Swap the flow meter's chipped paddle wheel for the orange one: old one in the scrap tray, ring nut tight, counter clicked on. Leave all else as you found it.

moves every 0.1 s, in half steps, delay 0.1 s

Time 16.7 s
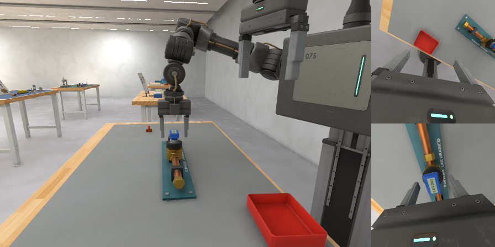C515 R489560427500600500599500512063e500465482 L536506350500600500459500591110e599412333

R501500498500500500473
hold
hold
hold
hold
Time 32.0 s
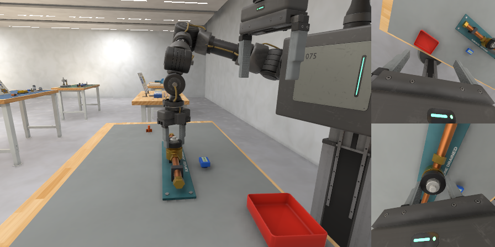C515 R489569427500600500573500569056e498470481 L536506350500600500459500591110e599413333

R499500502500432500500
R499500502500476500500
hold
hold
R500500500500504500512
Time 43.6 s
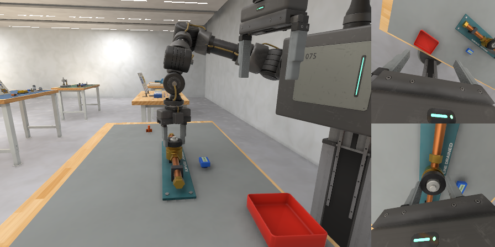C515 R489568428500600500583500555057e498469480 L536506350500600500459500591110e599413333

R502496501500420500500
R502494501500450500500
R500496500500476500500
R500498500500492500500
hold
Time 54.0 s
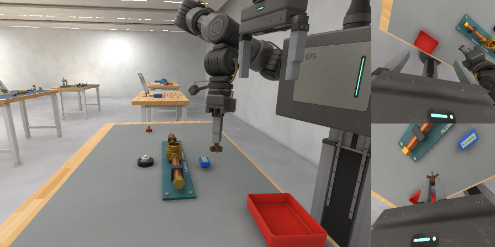C515 R523552387496599487534513593012e503457450 L536506350500600500459500591110e600413333

R568514418492500502500
R571516418492500502500
R570518420492500502500e540510406
R567524420493500503500
R565528423493500503500
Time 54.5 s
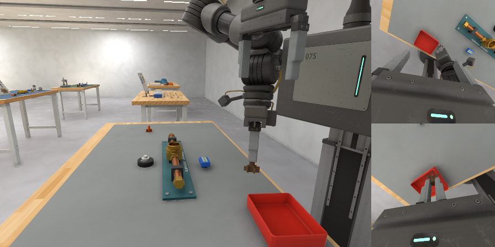C515 R541556365494598481534520592012e511461424 L536506350500600500459500591110e599413333

R558530433492498502500
R545530449492498502500
R526530469
R511526488
R504514498
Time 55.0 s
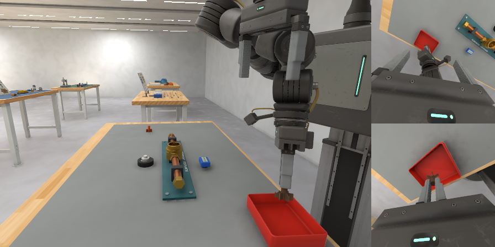C515 R553565351493597476533525591012e520468407 L536506350500600500459500591110e599413333

hold
R500500500
hold
R500502500
R499516497
R498532496
R498540496
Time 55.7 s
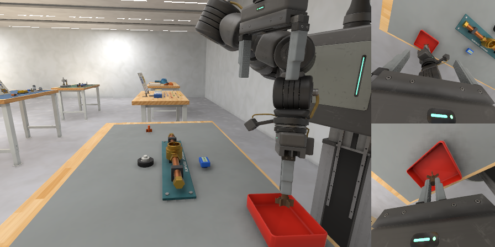C515 R553568351493597476533525591012e520470405 L536506350500600500459500591110e599412333

R498538499
R500530500499500502500
R499520502
R502512501
R502506501500500500516
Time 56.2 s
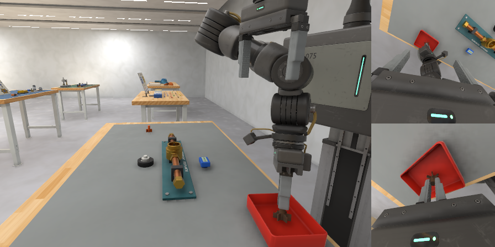C515 R553576350492597475533526591012e520477403 L536506350500600500459500591110e599412333

hold
hold
R500500500
hold
hold
R500482500
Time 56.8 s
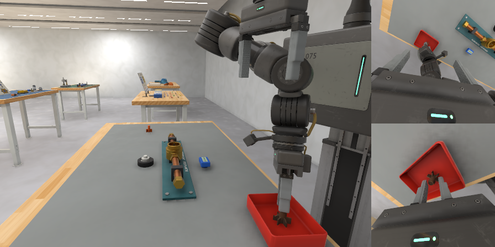C515 R553577350492597475533526591028e520478403 L536506350500600500459500591110e599412333

R499466502500502500506
R495466511501504498500
R486478524501506498500
R470486550501512496500
R458490571502520494500
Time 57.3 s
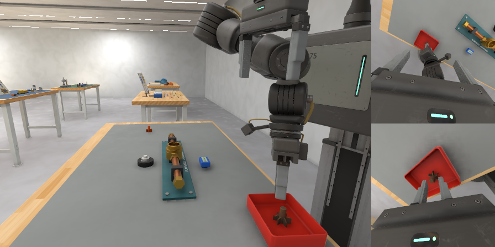C515 R551571354492597476537525590028e519473406 L536506350500600500459500591110e599413333

R448492586502524494500e449486577
R445494593502524494500e450486587
R443496597503526492500e450490597
R442496598503526492500e453496604
R443496597503526492500e461496606
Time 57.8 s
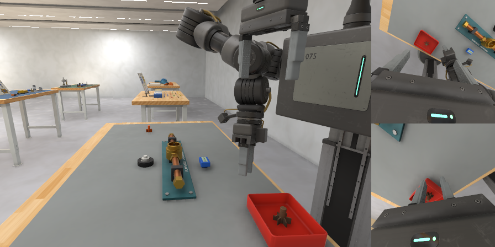C515 R537569378494598479557521579034e506470427 L536506350500600500459500591110e599413333

R442498598505526493500
R443498597503526495500
R442498598503526495500
R443498597503526495500
R444498595503526495500e497500620
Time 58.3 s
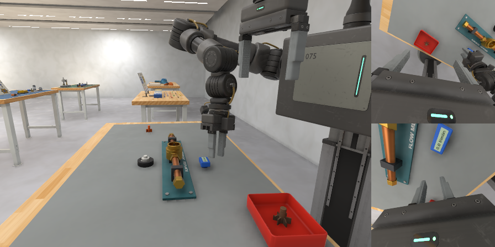C515 R521568404495598482576515563034e497471459 L536506350500600500459500591110e599413333

R441498596503526495500e507500619
R441498596503526495500e515504615
R444498595503526495500e521508614
R443498597503526495500e527510609
R442500598503526495500e533512600
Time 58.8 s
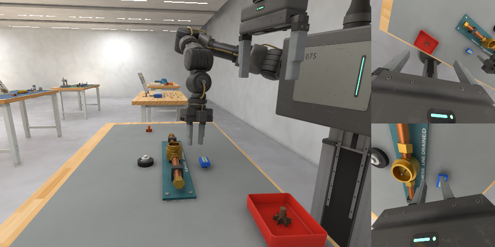C515 R506568430496599486590510543034e500472491 L536506350500600500459500591110e600413333

R441498596503528495500
R442500598505528496500
R443500597504526498500
R443500597504526498500
R443498597505526496500e532510552
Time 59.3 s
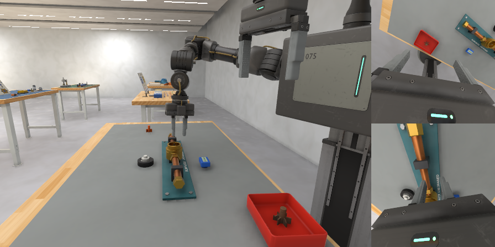C515 R490568456497599489598505520034e509476516 L536506350500600500459500591110e600413333

R441500596505526496500e528506541
R441500596504528498500e525508534
R442500594504528498500
R443500597506526499500
R441500596506526499500
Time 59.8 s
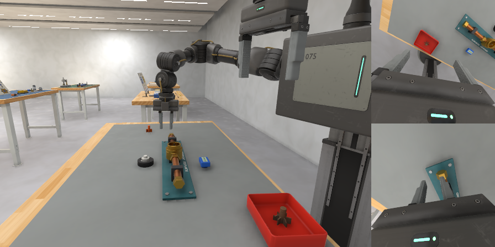C515 R475568482499600493600501495034e517479527 L536506350500600500459500591110e600413333

R440502597506526499500
R440502597504528498500
R441502596506528499500
R441504596506526499500
R441504593506526499500
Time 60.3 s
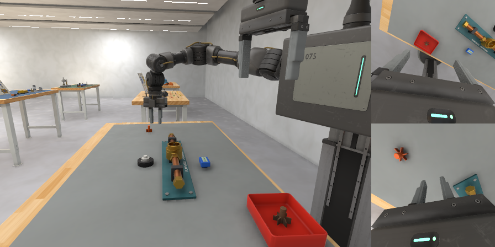C515 R460568509500600497595499470034e517482528 L536506350500600500459500591110e600413333

R446506582504522501500
R454510570504520501500
R468512546504514501500
R481514524
R493510507502502501500
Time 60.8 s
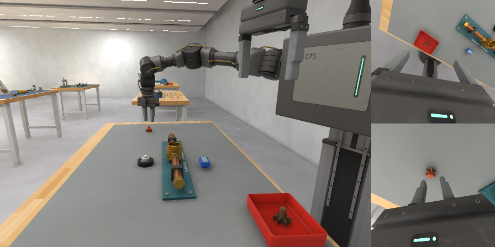C515 R449571527500600499589499454034e509485518 L536506350500600500459500591110e600413333

hold
hold
hold
hold
hold
R502512501
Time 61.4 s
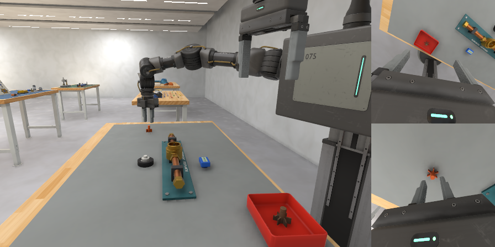C515 R448572528500600500589500454034e508487517 L536506350500600500459500591110e600413333

R504524505
R502526504
R499520502
R500518500
R501516498e499518502
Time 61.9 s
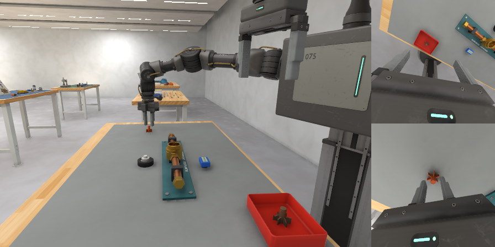C515 R449577529500600500589500454034e508489517 L536506350500600500459500591110e600413333

hold
hold
R500500500
R500500500500500500473
hold
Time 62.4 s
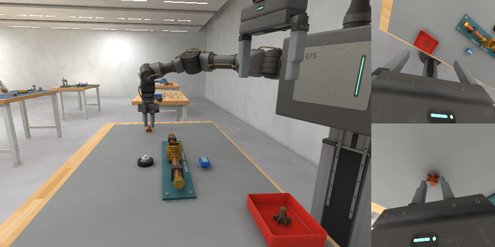C515 R449579528500600500589500454034e507492517 L536506350500600500459500591110e599413333

hold
hold
hold
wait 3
R501484498
R501470496500496500500
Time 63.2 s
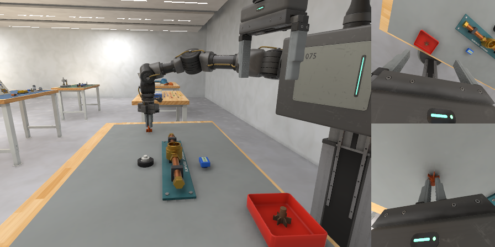C515 R449579528500600500589500454012e507492517 L536506350500600500459500591110e599413333

R507464483500488500500
R515464464500478500500
R524466441500468500500
R532466422501460498500
R537468411501458498500
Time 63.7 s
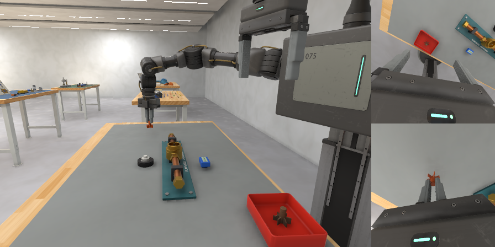C515 R451570521500600500595500468012e511485521 L536506350500600500459500591110e599413333

R539472405498456499500
R540476404498454499500
R539478405498454499500
R538480402498454499500
R538482402498454499500e489480478
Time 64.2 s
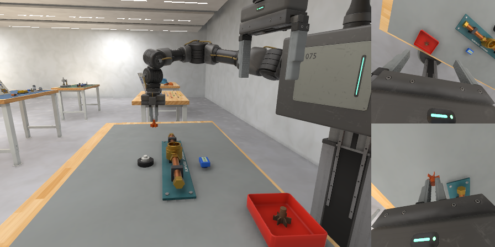C515 R461563496499600500600501509012e514480523 L536506350500600500459500591110e599413333

R539482401499454497500e484472467
R538482402501454498500e482474463
R539484401500454500500e480466455
R540486404498454499500e480464448
R540488404498456499500e478472444
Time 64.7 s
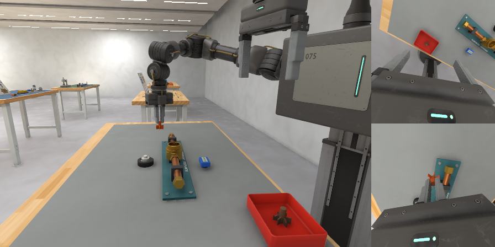C515 R471559470499600501587500550012e509473515 L536506350500600500459500591110e599413333

R539488401498454499500e477478438
R538488402498454499500e478478434
R538490402498454499500
R538494407500458500500
R536496413500460500500
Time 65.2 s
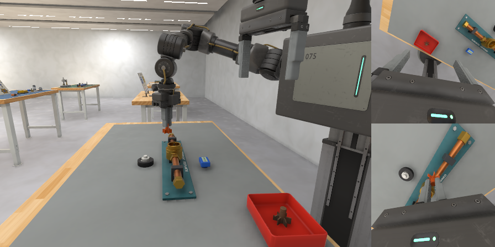C515 R482555444500600500559500581012e504466498 L536506350500600500459500591110e599413333

R529500430500466500500
R522506447498474499500
R511516474498488499500
R504520491498496499500
R500514500
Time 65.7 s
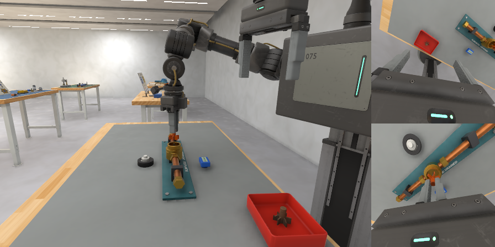C515 R488557428500600500535500594012e500465484 L536506350500600500459500591110e599413333

R499504502500500500500
R500500500
hold
hold
R500502500
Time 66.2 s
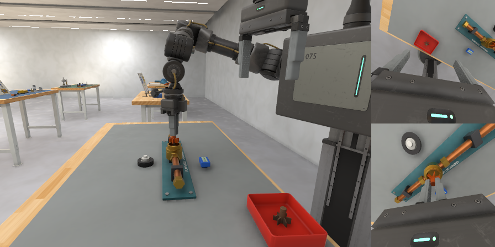C515 R489559428500600500535500594012e499467483 L536506350500600500459500591110e599413333

R500506500
R500508500
R500510500
R500510500
R500510500
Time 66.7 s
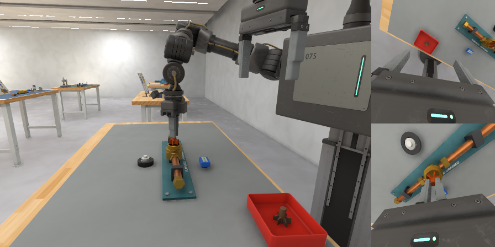C515 R488560428500600500535500594012e499468483 L536506350500600500459500591110e599413333

R500510500
R500512500
R500512500
R500510500
R500510500
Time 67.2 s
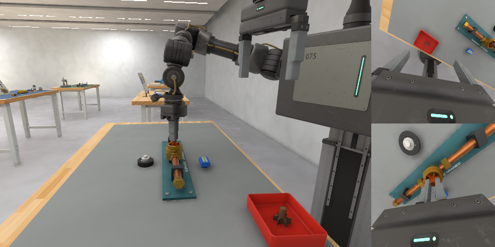C515 R488563428500600500535500594012e498470483 L536506350500600500459500591110e599413333

R500510500
R500512500
R500510500
R500506500
hold
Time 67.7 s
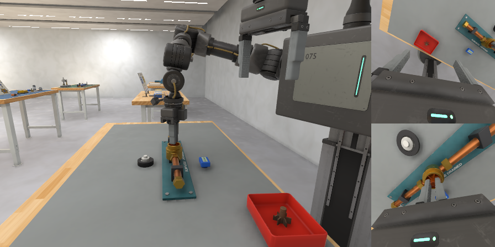C515 R488566428500600500535500594012e498472482 L536506350500600500459500591110e599413333

hold
R500500500500500500518
hold
hold
hold
